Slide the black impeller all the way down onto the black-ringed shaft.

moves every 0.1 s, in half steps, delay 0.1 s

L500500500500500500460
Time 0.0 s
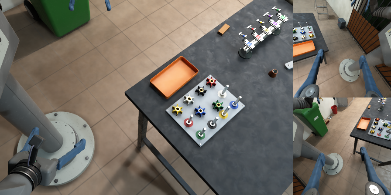C563 R444678307514567573597504478124e380692233 L454678432504562422401492488124e398693516

L514506495500496500460
L535514486500488500460
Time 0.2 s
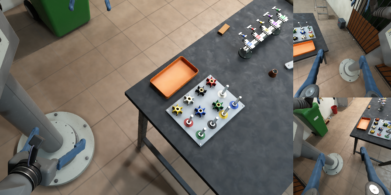C563 R444678307514567573597504478124e380692233 L454678432505562422401492488124e398693516

L566526475502478500500
L593536464502470498500
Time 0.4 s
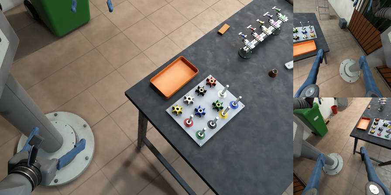C563 R444678307514567573597504478124e380692233 L459680430508563423402492483110e400694515

L612544458502464498460e548532459
L620546453502462498474e553538452
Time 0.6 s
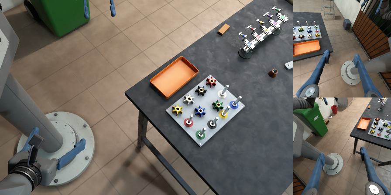C563 R444678307514567573597504478124e380692233 L468684427516563424404492473084e404696512

L624548453502460498500e555538446
L624548453502458498500e553534444
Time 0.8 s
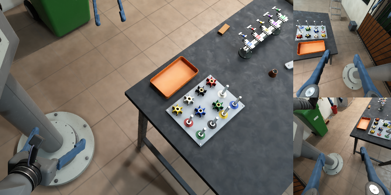C563 R444678307514567573597504478124e380692233 L478688423524564427408492463084e409699508

L624548453502458496500e552534442
L624548453502458496500e552532438
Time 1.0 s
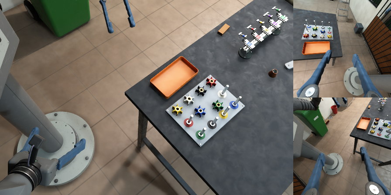C563 R444678307514567573597504478124e380692233 L489692419533564431413493452059e414702503

L624548453502458496500e553530432
L624548455502458496500e553528428
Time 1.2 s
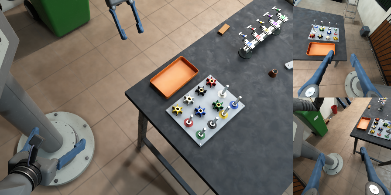C563 R444678307514567573597504478124e380692233 L500696415541564435419494442059e418704497

L624550455504458498500e554526422
L624550455504458498500e554520422
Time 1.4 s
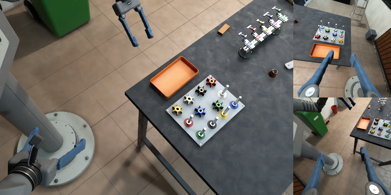C563 R444678307514567573597504478124e380692233 L510701412549565441426495433059e423706491

L622548453504458498500e555502432
L622548453502458496500e555482444
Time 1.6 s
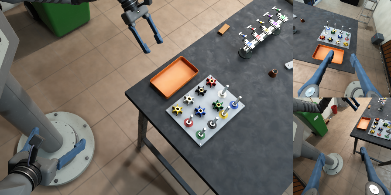C563 R444678307514567573597504478124e380692233 L521705408555565448435495424059e428707485

L622548455502458496500e559466450
L622550455502458496500e563458445
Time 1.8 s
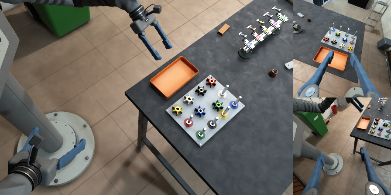C563 R444678307514567573597504478124e380692233 L531709404561565456444496417059e433704480

L622550455502458498500e566452437
L620548455504458498500e566448423
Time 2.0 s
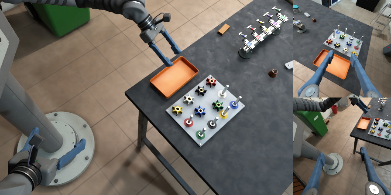C563 R444678307514567573597504478124e380692233 L542713400567565464455497411059e439700475

L620548455502460498500e569438412
L620550455504460496500e568428400
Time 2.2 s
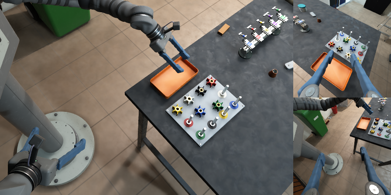C563 R444678307514567573597504478124e380692233 L552718397570566473465498406059e445695468

L611548460502458496500e563420391
L597546466504458496500e554424382
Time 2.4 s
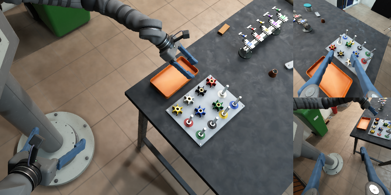C563 R444678307514567573597504478124e380692233 L562722393573565482477499403059e451689459

L578554474502466498500e538442383
L564576477502478498500e521466387
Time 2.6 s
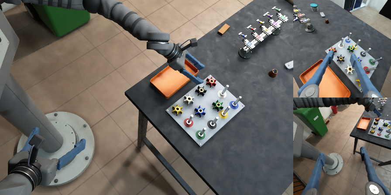C563 R444678307514567573597504478124e380692233 L570726391576565491488500401059e455683449

L545584485e509488409
L525578491e502502438
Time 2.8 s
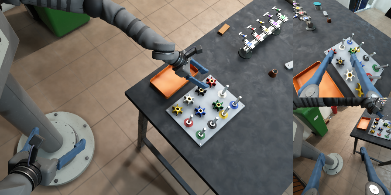C563 R444678307514567573597504478124e380692233 L574734389576565494492500400059e457681440

L510552497e499506468
L502530500
